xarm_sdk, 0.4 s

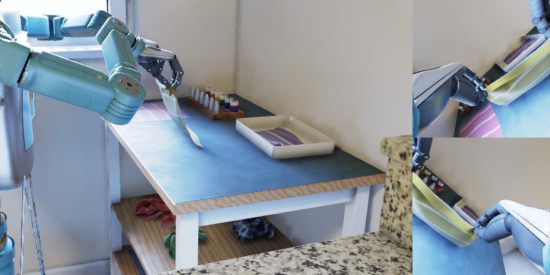R 542 59 187, 33 0 -94, 94 1 33, 0, tips 17 44 122, 23 54 125, 4 53 124. L 537 257 187, 32 0 -95, -95 -1 -32, 0, tips 16 -45 121, 20 -58 125, 4 -56 123. Base. Camera 192 -1375 508, 29 91 -31, 95 -30 2
right.set_servo_cartesian([541.6, 59.0, 187.1, 160.8, 0.4, 90.4])
right.set_gripper_position(0)
right.move_thumb(16.5, 43.9, 122.2)
right.move_index(23.0, 54.5, 124.7)
right.move_middle(4.0, 52.9, 123.5)
left.set_servo_cartesian([537.0, 257.5, 186.9, -161.5, 0.0, -89.2])
left.set_gripper_position(0)
left.move_thumb(15.7, -45.1, 121.4)
left.move_index(19.8, -58.3, 124.8)
left.move_middle(4.5, -55.5, 123.1)
base.move(0.0, 0.0, 0.0)

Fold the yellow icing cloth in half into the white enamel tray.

right.set_servo_cartesian([557.9, 48.4, 242.2, 155.7, 0.5, 90.9])
right.move_thumb(18.1, 62.1, 113.2)
right.move_index(20.3, 40.1, 118.4)
right.move_middle(4.4, 48.2, 121.1)
left.set_servo_cartesian([552.9, 247.6, 241.6, -156.4, 0.4, -88.7])
left.move_thumb(17.9, -62.0, 113.3)
left.move_index(19.7, -42.8, 118.5)
left.move_middle(3.9, -52.8, 121.7)
base.move(0.1, 0.0, 0.0)
